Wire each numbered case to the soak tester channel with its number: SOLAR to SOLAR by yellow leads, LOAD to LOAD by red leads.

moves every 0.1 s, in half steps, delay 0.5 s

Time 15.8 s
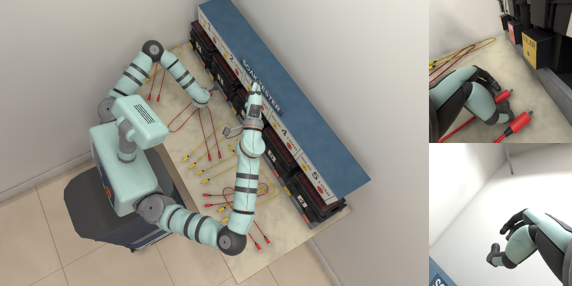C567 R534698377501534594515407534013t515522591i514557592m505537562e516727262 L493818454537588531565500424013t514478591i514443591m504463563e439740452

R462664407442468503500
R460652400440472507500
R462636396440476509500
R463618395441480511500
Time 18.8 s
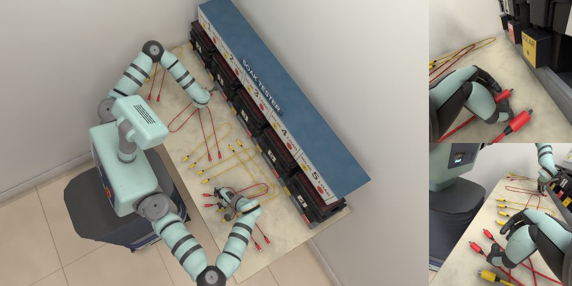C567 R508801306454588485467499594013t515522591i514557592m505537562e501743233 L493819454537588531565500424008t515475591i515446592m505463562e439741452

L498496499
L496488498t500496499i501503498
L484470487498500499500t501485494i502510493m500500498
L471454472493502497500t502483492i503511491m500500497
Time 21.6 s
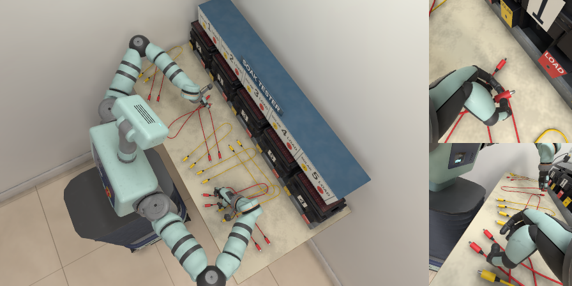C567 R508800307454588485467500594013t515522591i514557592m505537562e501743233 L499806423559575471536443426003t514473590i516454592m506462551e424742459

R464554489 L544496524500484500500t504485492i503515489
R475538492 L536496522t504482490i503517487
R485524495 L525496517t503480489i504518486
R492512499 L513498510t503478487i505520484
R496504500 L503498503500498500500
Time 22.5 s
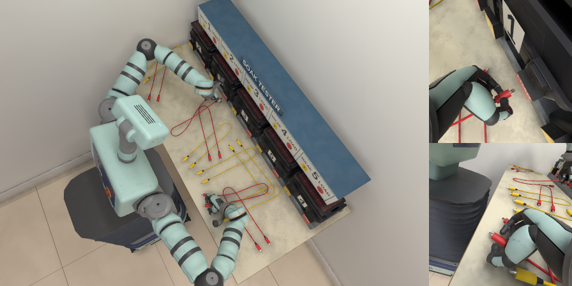C567 R498818303454587486471500596013t515522591i514557592m505537562e499745231 L513806431562575478546443432002t515473590i516454592m506462552e433744456

Lm500500501
hold
hold
Ri500501501 L498496499
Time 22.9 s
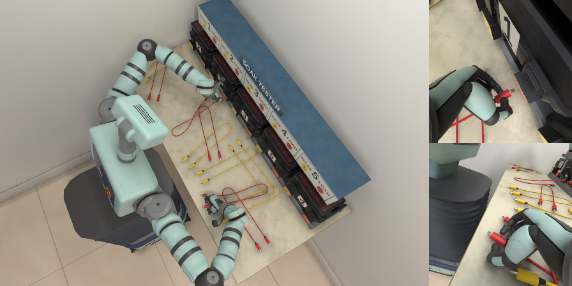C567 R498819303454587486471500596012t515522590i514557591m505537562e500745231 L513806431562575478546443432002t516473590i516454592m506462552e433744456

hold
hold
R498496499t499503501i500498501
R498492499t499505500i500496500
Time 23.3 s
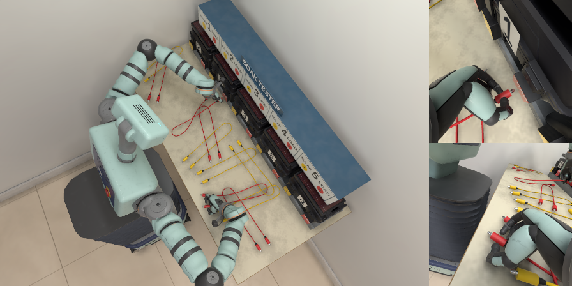C567 R498819303454587486471500596012t515522590i514557591m505537562e500745231 L513806431562575478546443432003t516473590i515454592m506462552e433744456

Rt500505500i500495500
Ri501495500
Ri501495500
Ri501495500
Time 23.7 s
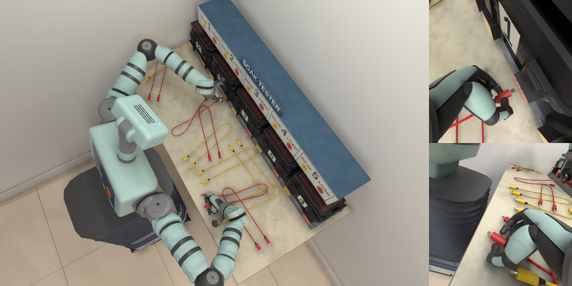C567 R498819303454587486471500596012t515522590i515557591m505537562e500745231 L513806431562575478546443432003t516473590i515454592m506462552e433744456

Rt500502500i500497500
Rt501506496i501492495m500500499
R498492499t502516490i503485489m500500497
R498484499t503522485i505480483
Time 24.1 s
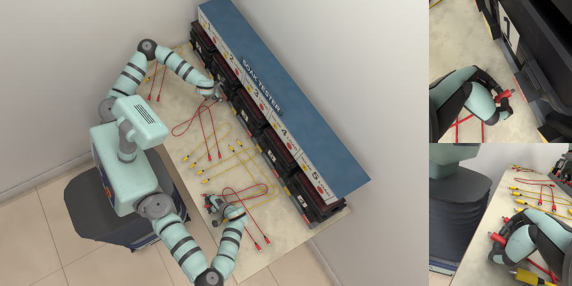C567 R498818303454587486471500596006t514526590i515552592m505537562e499745231 L513806431562575478546443432003t516473590i515454592m506462552e433744456

R501472503502492494500t503521487i505480485m500500497
R507464505506482485500t504522486i505479484m500500497
R510466507512470477500
R508474506515460470500m500500497
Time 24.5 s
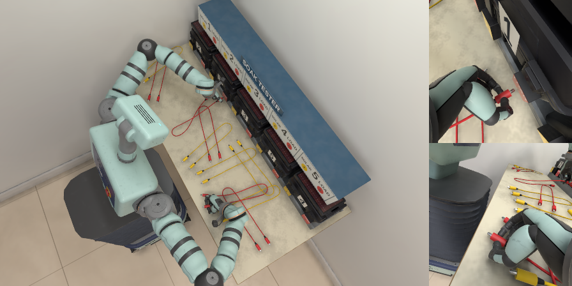C567 R498818303454587486471500596002t514528590i515548591m505537562e499745230 L513806431562575478546443432003t516473590i515454592m506462552e433744456

R510480507517454466500
R510482507517452466500
R512482507516452468500m500500498
R515484506515452470500
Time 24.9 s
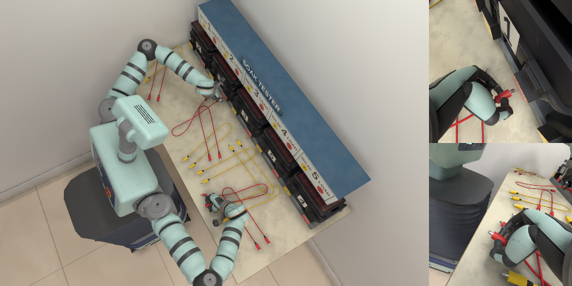C567 R499813303460590485465500594001t515529589i515548591m505537559e498744230 L513806431562575478546443432003t516473590i515454592m506462552e433744456

R517486507514450469500
R518486508514450469500m500501498
R520488509513452471500
R521488507513452471500
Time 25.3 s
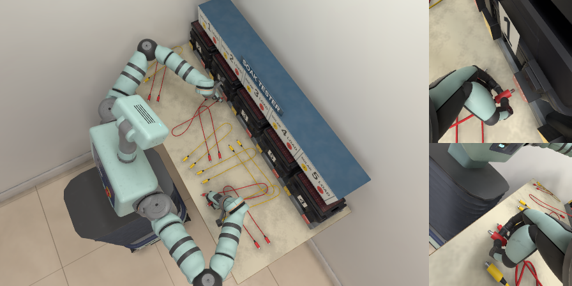C567 R503809305488598488436501576000t515529590i515548591m505537556e498743230 L513806431562575478546443432003t516473590i515454592m506462552e433744456

R523490508511450470500
R525490508510448472500
R526492509509448474500
R529492508507450473500e512492514
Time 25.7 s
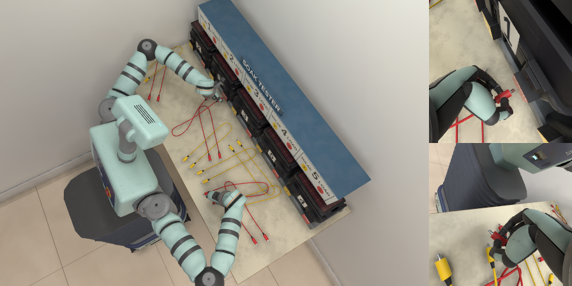C567 R508806307517599502411514544001t515529590i515548591m506537554e500742232 L513806431562575478546443432003t516473590i515454592m506462552e433744456

R529492508506450472500e510490513
R528492510506448472500
R530494511505448474500
R533496510504448476500
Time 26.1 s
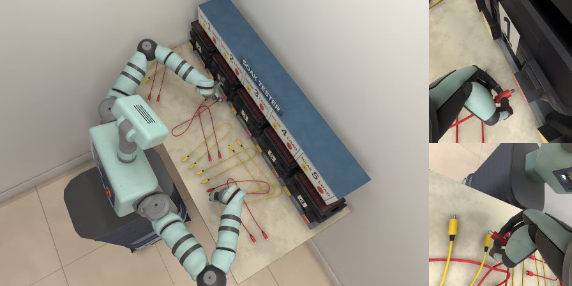C567 R514804309532593518406530514001t515529590i515548591m505538553e501742233 L513806431562575478546443432003t516473590i516454592m506462552e433744456

R533496510502448475500 Lt501489495i503512492
R533496510501448472500
R534496512500448474500
R534496512498448475500
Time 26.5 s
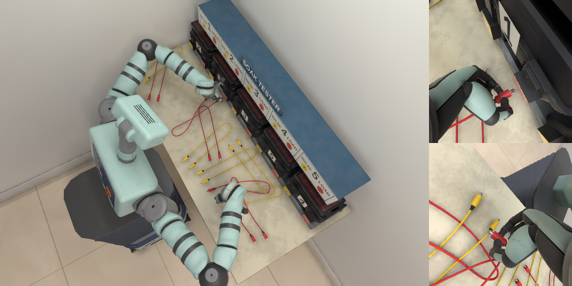C567 R521803312540584537415549479001t515529590i515548591m505538553e503740235 L513806431562575478546443432003t516473590i516454592m506462552e433744456

R534498512496448474500
R534498512496448474500
R532498512494448473500
R532498512492448473500
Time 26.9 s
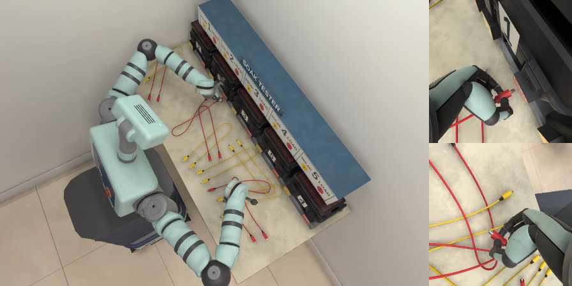C567 R529803315536576554441564451001t515529590i515548591m505538553e505740237 L513806431562575478546443432003t516474590i516454592m506462552e433744456

R534498512492448473500
R531500514490450474500e513494516
R531502514489454476500
R534502517490460478500
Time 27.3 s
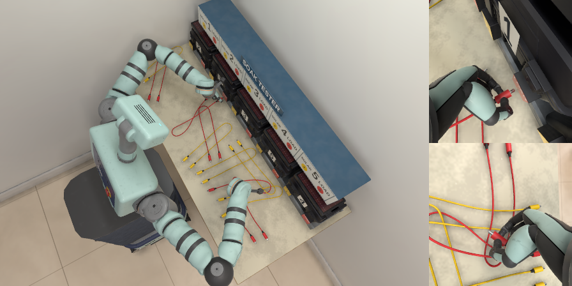C567 R538803319524571566483570431001t515529590i515548591m505538553e507740240 L513806431562575478546443432003t515474590i516454592m506462552e433744456

R536506518493474486500
R532508516497488492500
R519506511
hold
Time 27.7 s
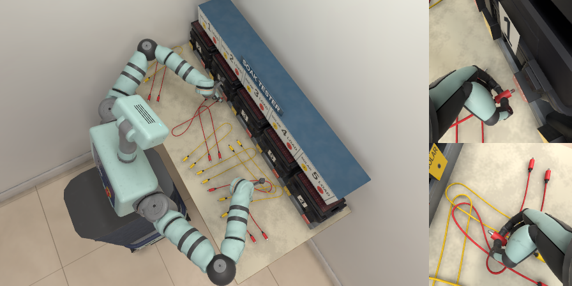C567 R544804321513572568521565427001t515529590i515548591m505538553e509740242 L513806431562575478546443432003t515474590i516454592m506462552e433744456

hold
hold
hold
R498496499
